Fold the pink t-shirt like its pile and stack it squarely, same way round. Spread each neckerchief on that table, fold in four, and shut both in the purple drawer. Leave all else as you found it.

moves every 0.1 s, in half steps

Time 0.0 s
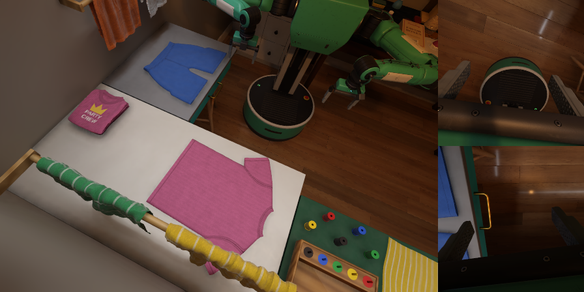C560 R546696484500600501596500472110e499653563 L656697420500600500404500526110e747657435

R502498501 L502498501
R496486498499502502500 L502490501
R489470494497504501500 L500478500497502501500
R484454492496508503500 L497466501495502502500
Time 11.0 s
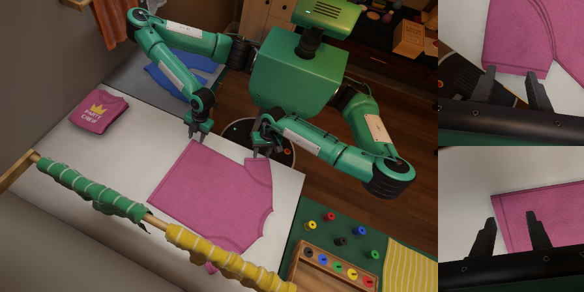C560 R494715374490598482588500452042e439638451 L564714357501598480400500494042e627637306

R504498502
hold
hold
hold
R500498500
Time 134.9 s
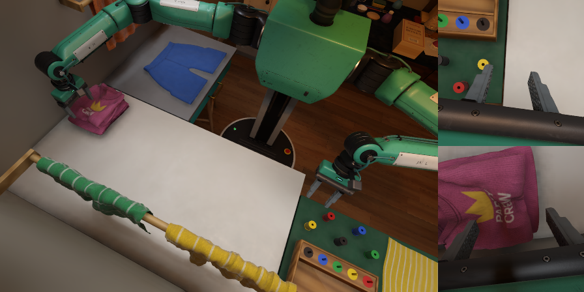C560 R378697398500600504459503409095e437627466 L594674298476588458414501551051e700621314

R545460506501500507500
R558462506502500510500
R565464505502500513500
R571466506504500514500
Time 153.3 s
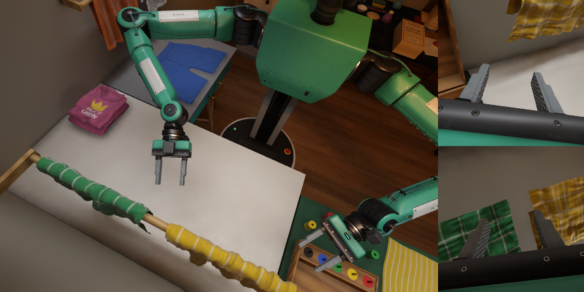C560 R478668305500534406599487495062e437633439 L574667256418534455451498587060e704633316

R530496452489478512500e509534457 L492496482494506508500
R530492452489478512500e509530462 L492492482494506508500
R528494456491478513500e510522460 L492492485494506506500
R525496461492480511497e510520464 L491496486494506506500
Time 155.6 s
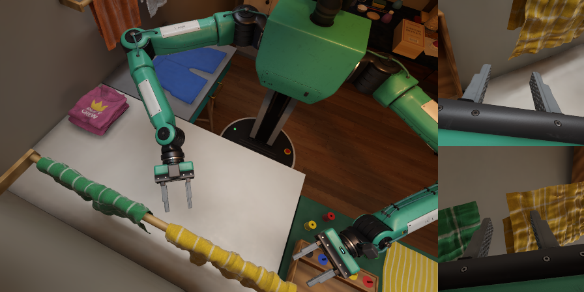C560 R485668288517526405598500518053e441642425 L568667249413526458457500590056e696633312

R497508467498500499497e513520466 L466504487
R500508466e515524467 L464504487
R501508464499500502500e517524464 L462504486
R502506462e518520462 L463506485
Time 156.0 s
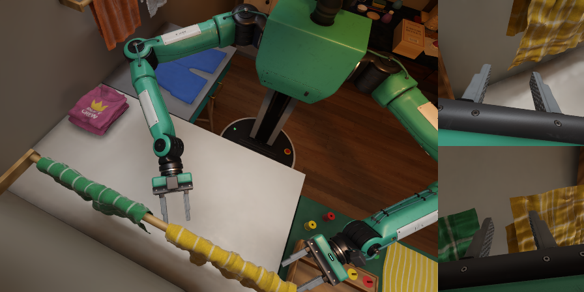C560 R485671279518525405598500518050e444647419 L559668244413526458457500590056e689635308

R504508463e518516462 L465508486
R505506464e519510460 L466506487
R508508468e518506462 L470506488
R509506471e518508466 L473506488
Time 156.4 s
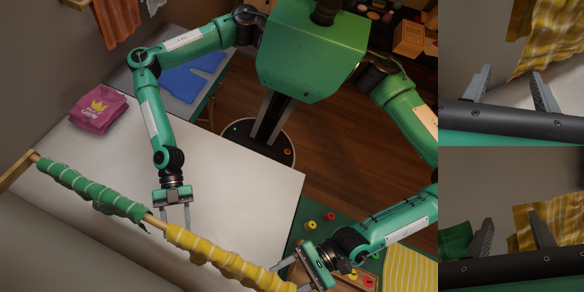C560 R486673271518525405598501518050e447649411 L552670241413526458457500590056e681636305

R507506474e516504470 L475506491
R507504479e514500474 L479506493
R506500489e509500482
L497498501
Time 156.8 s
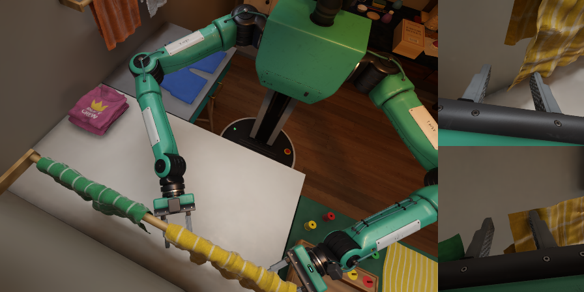C560 R487674266518525405598501518050e450650407 L547672239413526458457500590056e676636304

hold
hold
L501498503
R502500501500500500496 L500498504500500500496
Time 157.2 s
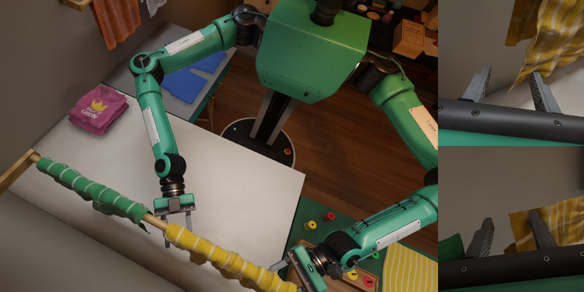C560 R487674266517525405598501518050e450650407 L547672239413526458457500590056e676636304

R505500503 L499498506
R507498504500500500496 L498498508500498500496
R507498504 L497498510
R508498502500500500496 L499498511500500500496
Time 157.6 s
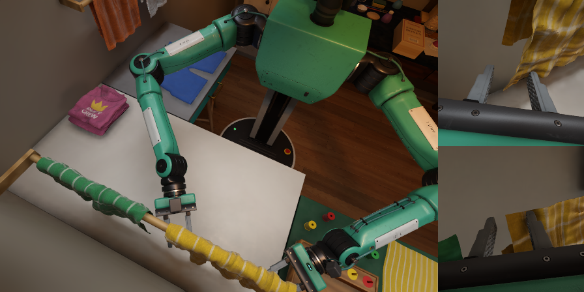C560 R488674266517526405598501518042e450650407 L547672240413526457456500590048e676639304

R508498502 L497498510
R508496502498500499496 L497498510497500501496
R508496502 L497498510
R506498501500500500496 L499500506500500500496
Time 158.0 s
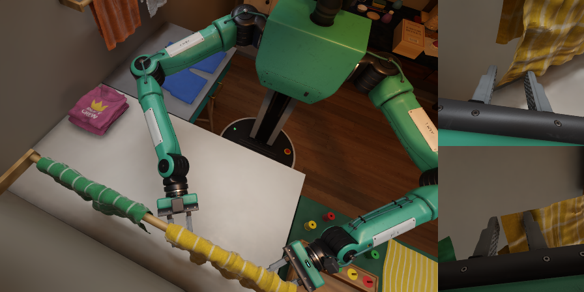C560 R489674266518525405598500518034e450652406 L546672241413525457456501590040e677641304

hold
R501498503500500500496 L500498504500500500496
hold
R501498503500500500496 L501498503500500500496
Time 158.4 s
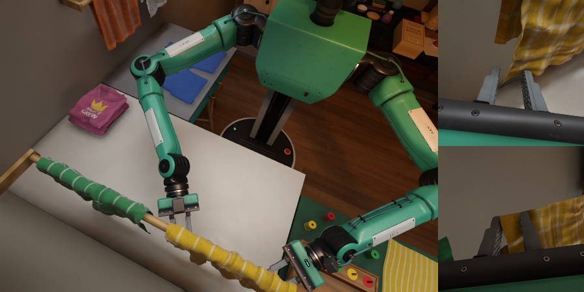C560 R490674266518525405598500518026e450652406 L546672241413526457456501590032e676641304

hold
R501498503500500500496 L501498503500500500496
hold
R501498503500500500496 L501498503500500500496
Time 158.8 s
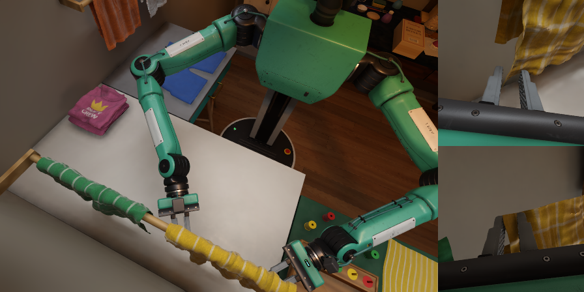C560 R490674266518525405598500518018e450652406 L546672241413526457456500590024e676641304

hold
R501498503500500500496 L501496503500500500496
hold
R501498503500500500497 L501498503500500500496
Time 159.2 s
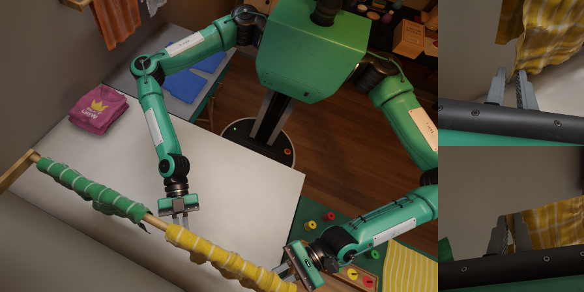C560 R490675266518526405598500518010e450651406 L546672241413526457456500590016e677641304

hold
R499498502500500500497 L501498503500500500497
hold
L500498504500500500497
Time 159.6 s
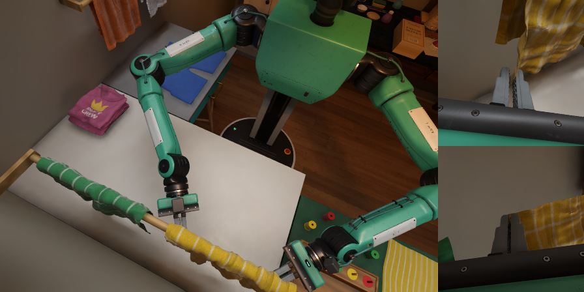C560 R490675266518526405598500518002e450651406 L546672241413526457456500590007e676640304

hold
hold
R504496502499500502506
hold
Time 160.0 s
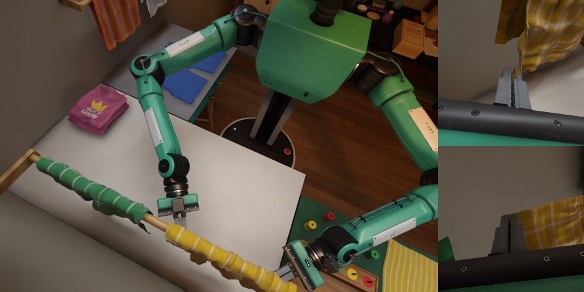C560 R490674266517526405598501518002e450651406 L546672241413526457456500590002e677640304

R501498503
hold
hold
hold
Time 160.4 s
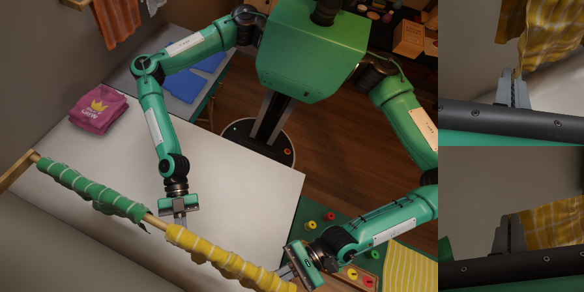C560 R490674266517526405598501518002e450651406 L546672241413526457456500590002e677640304

hold
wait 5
R506496510501500494500 L502498508503500504500
R510496519501500489500 L507498517508498506500
R510494524502500488500 L509496521512496507500
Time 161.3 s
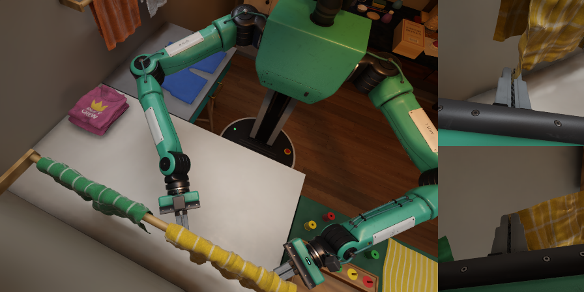C560 R491674268519525405598496518002e450652408 L547672243413525458455495589002e678643305

R512494524501500485500 L511494522512498507500
R514492525502500483500 L510494524512498507500
R513492527504500484500 L510496524515496506500
R513490527504500484500 L511494526517496507500
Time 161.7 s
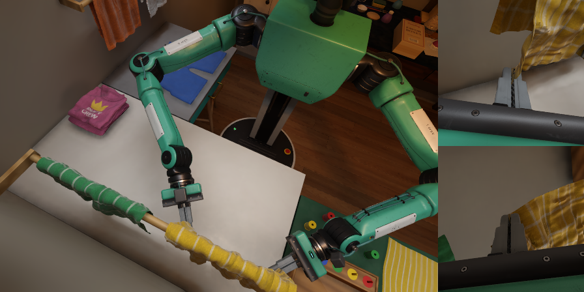C560 R493673273521525406597483517002e448654412 L549671248413525458453484587002e682646307

R514492530505500482500 L513492527517498507500
R515490531505500482500 L512490529516498508500
R515488531505500482500 L512488529519498508500
R515488531506500480500 L513490532519498508500
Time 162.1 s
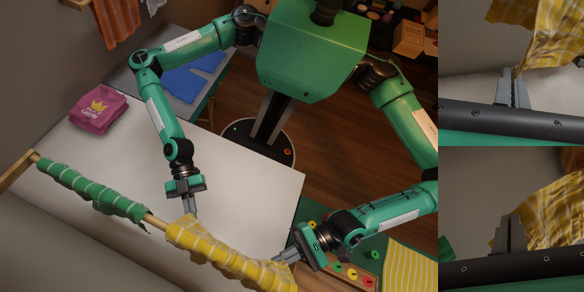C560 R496671280525526407594469516002e446654416 L552669254412526460453469583002e686647309

R516486534507500479500 L514486533520496509500
R515486535508502477500 L516490534521496507500
R517484536508502477500 L515486535522498510500
R519484537509500475500 L514484537524498510500
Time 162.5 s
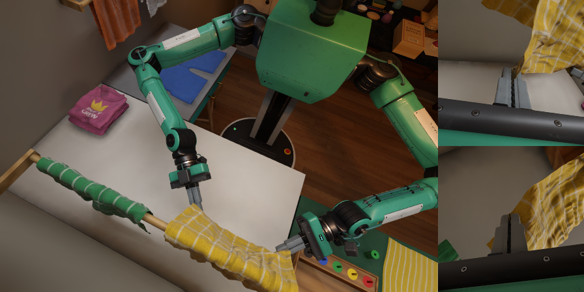C560 R500668287528527408587453512002e445655421 L555666261411526462454453575002e691649311

R518482539511500472500 L516482538528498511500
R518478539512500470500 L518480539531498510500
R519476542512500468500 L519476542533500511500e523478508
R519474542512500468500 L518474543534500509500e521474507
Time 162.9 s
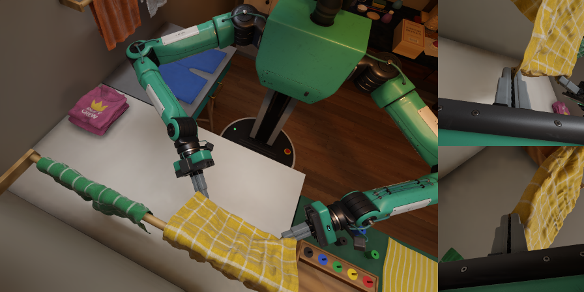C560 R503664294533528410576435508002e442653426 L558663268410527467457435563002e697648314

R519476542514502469500 L519474542532500508500e519480508
R519476542515502472500 L518474543530500507500e522482510
R519476542514502474500 L518474543531498505500
R519474542515502476500 L518474543529498502500
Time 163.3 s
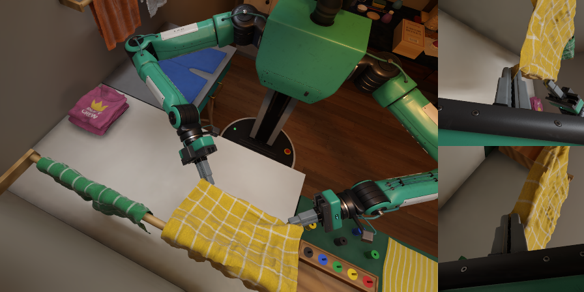C560 R507659303538530412560420499002e441652432 L562658277409530473460420545002e702644316

R519476544515502481500 L518476543525498500500
R519478542515502485500 L519478542522496498500
R519480542516504486500 L519480542520496497500
R517480541516504486500 L517480541520498497500
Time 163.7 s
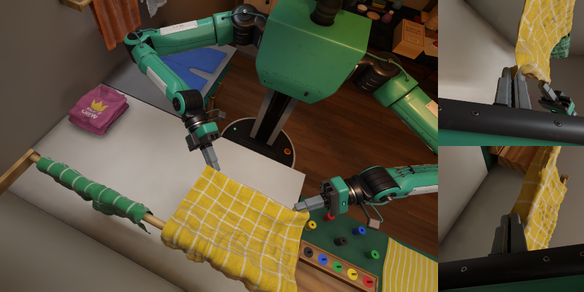C560 R511654313540536416547413485002e439649436 L567652287410536477459413528002e706641319

R517480541514502487500 L517480541520498497500
R517482541513502489500 L517480541517496498500
R517482541513504489500 L515480540515496497500
R518482539513504489500 L515482540515498497500
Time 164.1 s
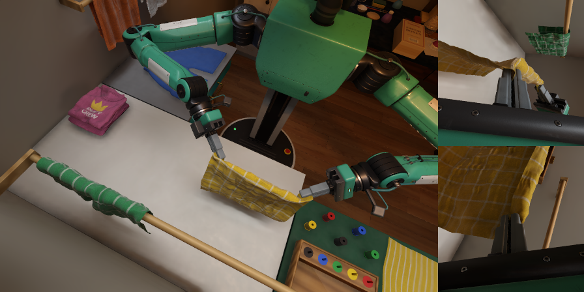C560 R515650321542541419539411476002e438647439 L570649295411541479456411515002e709639320

R516482538512502490500e497482510 L516482538517498498500
R514484537512500490500e495480513 L517482536515498497500
R514484537512502490500 L516482538514498496500
R514484537509502491500 L514484537513500498500
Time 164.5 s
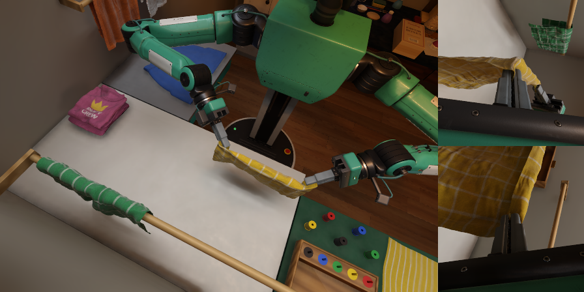C560 R518646329543545422532411467002e437643442 L573645303412545483454411504002e712637322

R513484534508500493500 L513484534513500498500e512486507
R514486533508500493500 L514486533513500498500
R514486533508500493500 L514486533510500498500
R513488532508500493500 L513486532508500498500
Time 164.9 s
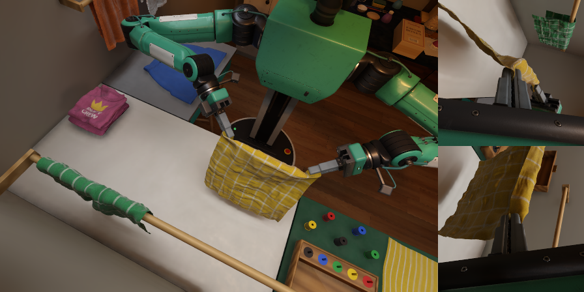C560 R521644336546547425527412462002e437641445 L576642310413547487453412497002e715634324

R510488528507500495500 L510488528508500498500
R506492519504500497500 L507492517
hold
hold
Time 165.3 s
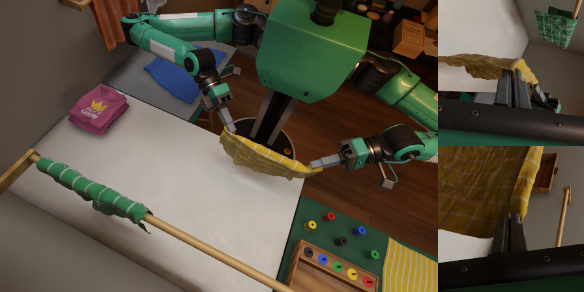C560 R522642339547548426525412459002e437640447 L577641313413548488452412494002e715633325

hold
hold
hold
hold
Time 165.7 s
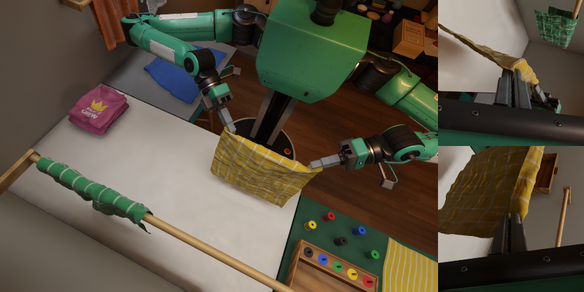C560 R522642339547548426525412459002e437640447 L577641313413548488452412494002e715633325

L501498503500498500500
hold
hold
hold
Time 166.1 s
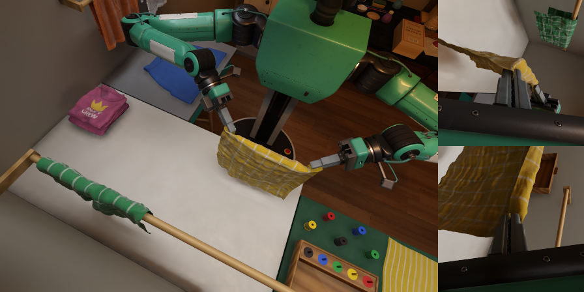C560 R522642339547548426525412459002e437640447 L577641313413548488452412494002e715633325

hold
hold
hold
hold
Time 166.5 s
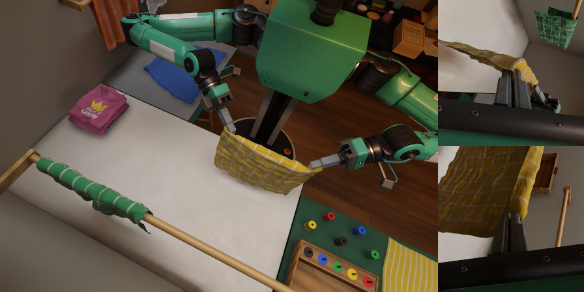C560 R522642339547548426525412459002e437640447 L577641313413548488452412494002e715633325

hold
hold
hold
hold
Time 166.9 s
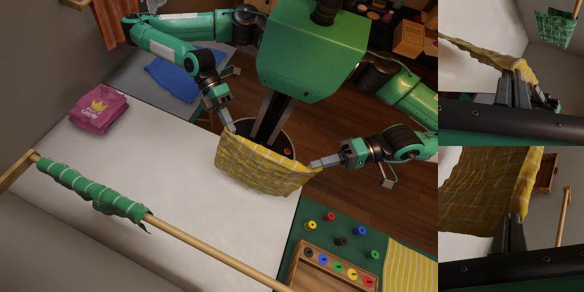C560 R522642339547548426525412459002e437640447 L577641313413548488452412494002e715633325

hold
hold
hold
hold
